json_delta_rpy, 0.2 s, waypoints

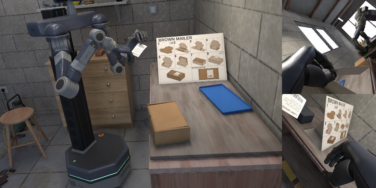R 422 -81 1021, 3 20 -98, 65 74 17, 15, tips 15 32 124, 21 62 126, 4 62 125, -13 63 122, -28 65 109. L 380 232 1060, 53 -65 -54, -23 50 -83, 7, tips 20 -41 124, 22 -51 123, 4 -75 125, -13 -75 122, -28 -78 109. Base. Camera 1064 -1183 1390, -42 81 -41, 90 42 -9

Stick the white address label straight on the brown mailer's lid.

{"right": {"position": {"x": 0.3, "y": 0.6, "z": -0.1}, "thumb": {"thumb_x": 0.1, "thumb_y": -0.3, "thumb_z": 0.1}, "index": {"index_x": 0.0, "index_y": 0.2, "index_z": 0.1}, "middle": {"middle_x": 0.0, "middle_y": 0.2, "middle_z": 0.1}, "ring": {"ring_x": 0.0, "ring_y": -0.1, "ring_z": 0.0}, "little": {"little_x": 0.1, "little_y": 0.5, "little_z": 0.1}}, "left": {"position": {"x": 0.1, "y": 0.6, "z": -0.7}, "grip": 0.00, "thumb": {"thumb_x": 1.5, "thumb_y": -13.8, "thumb_z": -5.2}, "index": {"index_x": -1.4, "index_y": 9.6, "index_z": -4.4}, "middle": {"middle_x": 0.1, "middle_y": 0.8, "middle_z": 0.0}, "ring": {"ring_x": 0.0, "ring_y": -0.1, "ring_z": 0.0}, "little": {"little_x": 0.2, "little_y": 0.3, "little_z": -0.1}}, "base": {"forward": 5.0, "left": -60.5, "turn_left": 2.7}}
